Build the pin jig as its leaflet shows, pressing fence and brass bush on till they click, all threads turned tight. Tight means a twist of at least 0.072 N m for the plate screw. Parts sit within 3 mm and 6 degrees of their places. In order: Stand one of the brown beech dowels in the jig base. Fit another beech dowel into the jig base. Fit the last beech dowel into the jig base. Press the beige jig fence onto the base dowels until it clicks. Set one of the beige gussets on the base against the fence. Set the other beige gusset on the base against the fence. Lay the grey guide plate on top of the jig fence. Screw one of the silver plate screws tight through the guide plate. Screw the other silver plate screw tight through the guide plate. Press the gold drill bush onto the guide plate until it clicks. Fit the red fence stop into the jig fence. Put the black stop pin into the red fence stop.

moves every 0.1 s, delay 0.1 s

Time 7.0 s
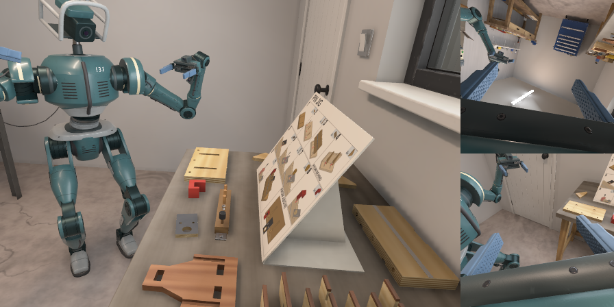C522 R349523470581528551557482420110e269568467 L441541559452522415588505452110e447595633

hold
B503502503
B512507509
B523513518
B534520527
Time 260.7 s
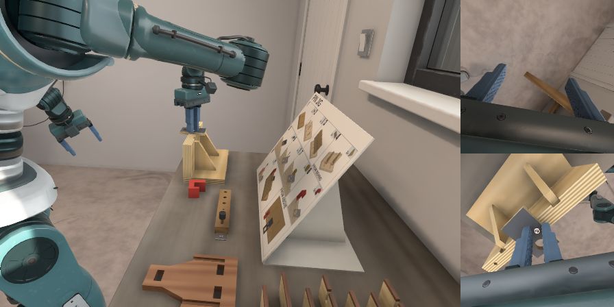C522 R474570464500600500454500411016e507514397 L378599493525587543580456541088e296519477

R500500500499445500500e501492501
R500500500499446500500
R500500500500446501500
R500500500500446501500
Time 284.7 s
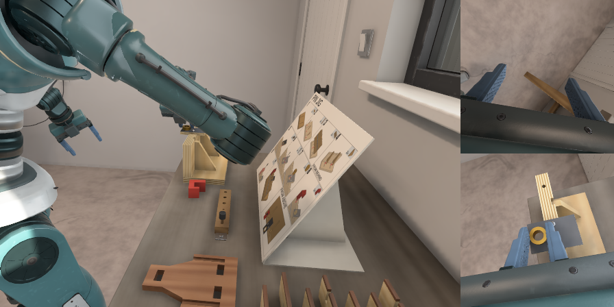C522 R469567469504570571600501494025e506541367 L378599493525587543580456541088e296519477

R502510499498500499500
R502514498497500500500
R503519497496501500500
R504519497
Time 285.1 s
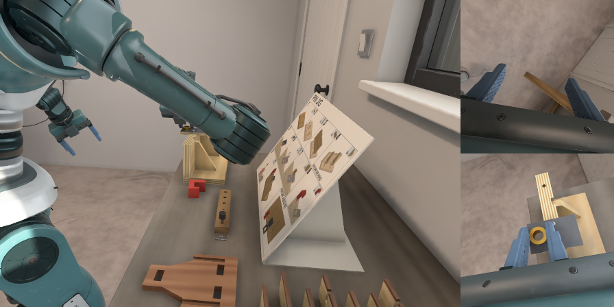C522 R469568470504570572600500495025e506541367 L378599492526587543580456541088e296519477

hold
hold
R502506499497500500500e498504500
R501498500499500500500e498502501
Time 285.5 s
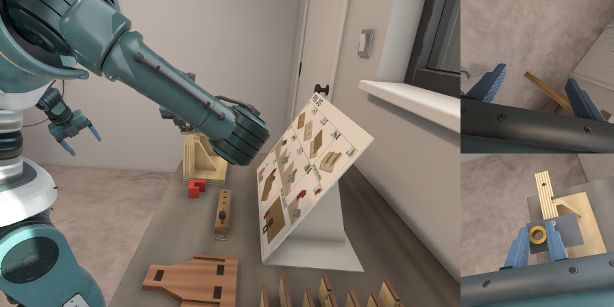C522 R469568470504570572600500495024e505542367 L377600492526587543580456541088e296520477

R500496500e500500501
R500496500501501499500e500499501
hold
R500496500501500500500
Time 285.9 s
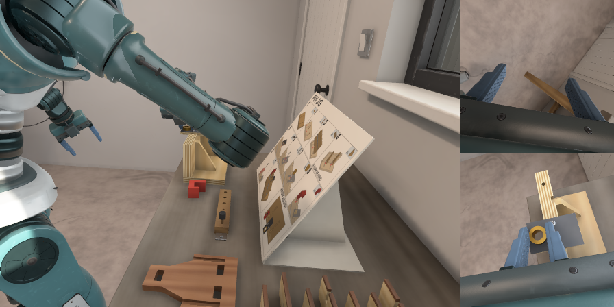C522 R469568469504570571600500494024e505542367 L378600493525587543580456541088e296519477

hold
hold
R499499500
R500500500501500499515
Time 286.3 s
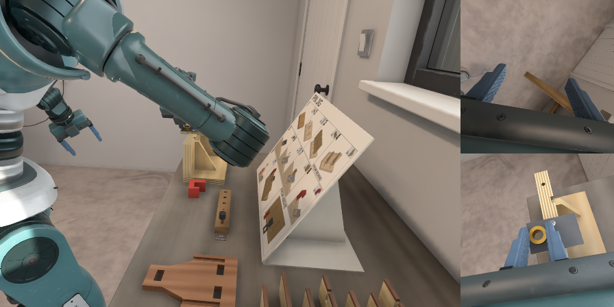C522 R469568469504570571600501494024e505542367 L378599493525587543580456541088e296519477

hold
R500502499
hold
hold
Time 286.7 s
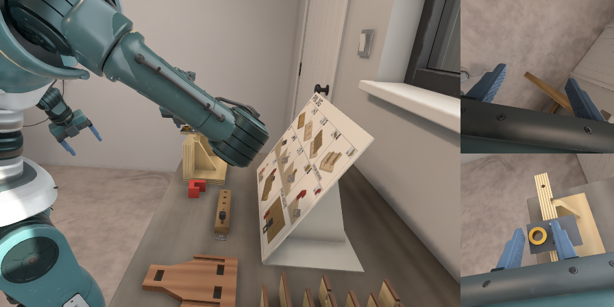C522 R469568470504569572600500494039e505542367 L378599493525587543580456541088e296519477

hold
R505490497
R512479492502502500500
R527476484504504499500
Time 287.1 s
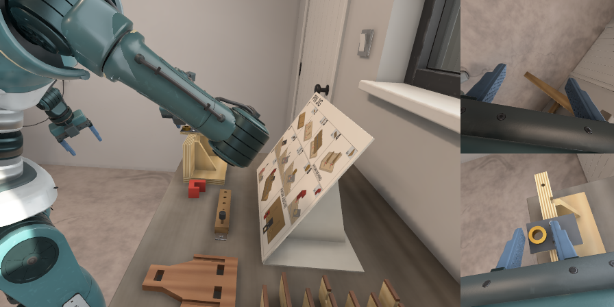C522 R469566469504569572600500494039e506541366 L378600493525587543580456541088e296519477

R541479475505506499500
R549479471506508500500
R551479470507508499500
R551478470507508499500
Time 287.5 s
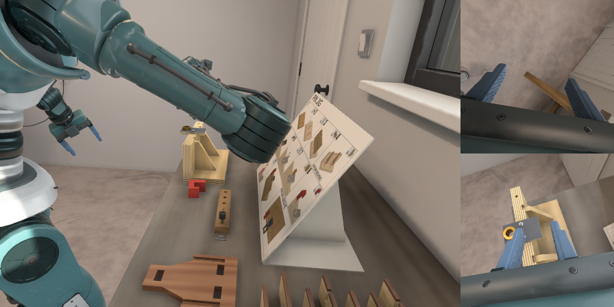C522 R488555457513563577599499484039e512529344 L378599493525587543580456541088e296519477

R551478469507508499500
R549479470507508499500
R546481472506507499500
R538484478505506499500
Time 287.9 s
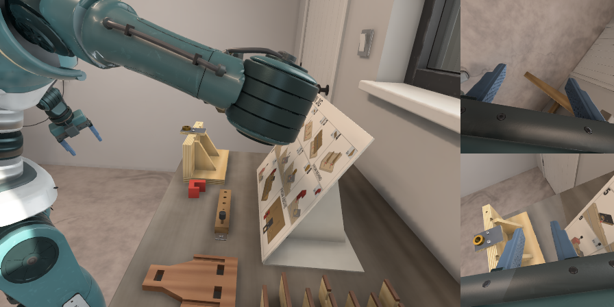C522 R507547445522555580596500474039e511516327 L378599493525587543580456541088e296519477

R527488484504504499500
R514494492502502499500
R505499497
hold
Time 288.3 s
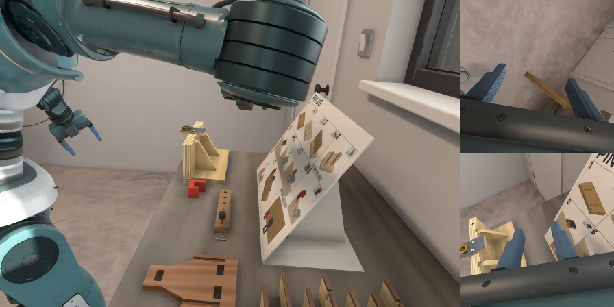C522 R518541437528550582595500468039e508505317 L378599493525587543580456541088e296519477

hold
hold
B499501494
B499504485
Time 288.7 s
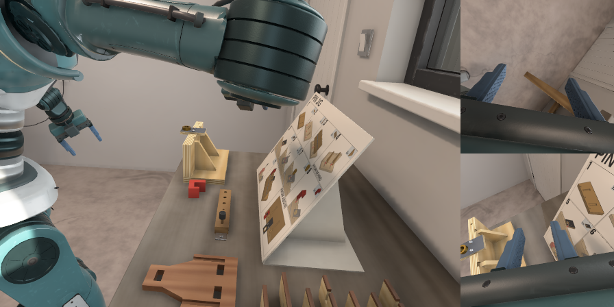C522 R519542437528550582595500468039e508505317 L378599493525587543580456541088e296519477

B498507474
B496510463
B495512453
B495514445
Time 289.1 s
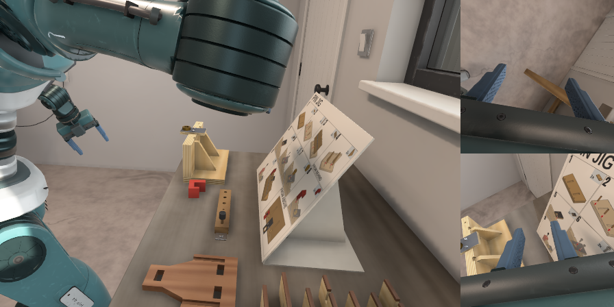C522 R519542423537550578590500457039e496505306 L386599495530587540584456532088e303519488

B495516438
R500500501 B494517432
B494519427
B494520423
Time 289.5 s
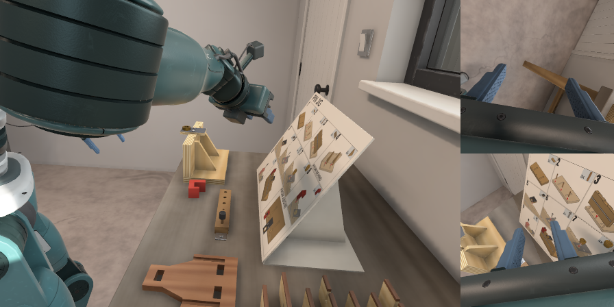C522 R518542399552550569580500440039e471505289 L401599496537587533589456514088e319519507

B494520422
B494520422
B494520423
B494519426
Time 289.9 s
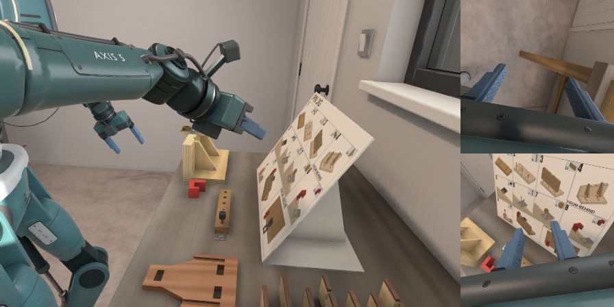C522 R511542376566550557565500424039e446505279 L417599495544587524590456496088e336519520

B494517431
B494516438
B495514445
B496512453
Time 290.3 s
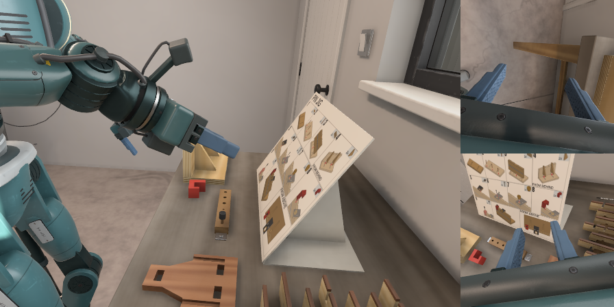C522 R498541353577550541547500412039e409505272 L433599489548587514587456476088e363519534

B497509462
B497507473
B498504484
hold
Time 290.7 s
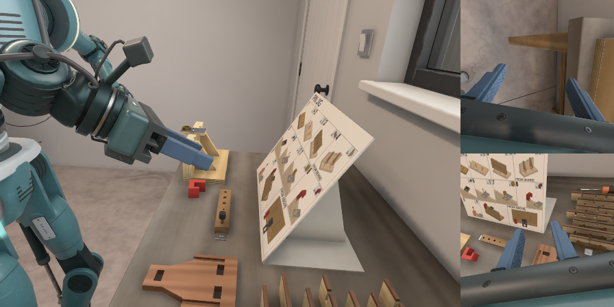C522 R491541344580550534539500408039e395505272 L439599486549587510584456468088e373519537

hold
L500500498 B500500500
L500498487500503499500
L500497474499507497496
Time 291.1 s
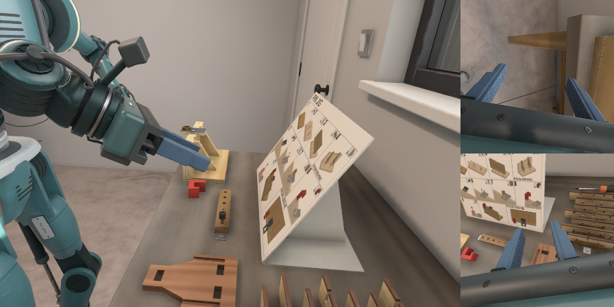C522 R491542344580550533539500408039e395505272 L439599485549587509584456467088e373520537

L503496460499511495500
L506495450500515494493
L513495445502517493500
L519496445504517492500e513547472
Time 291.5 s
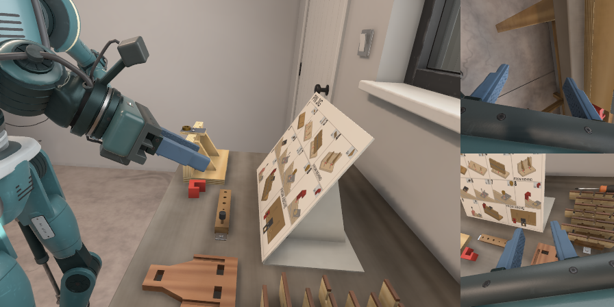C522 R491542344580550533539500408039e395505272 L440597467557582499572450453081e372531532

L526496447508518492500e523546468
L530495449512519492496e529542464
L532494453516519493500e535536462
L534492458519519493500e540528462
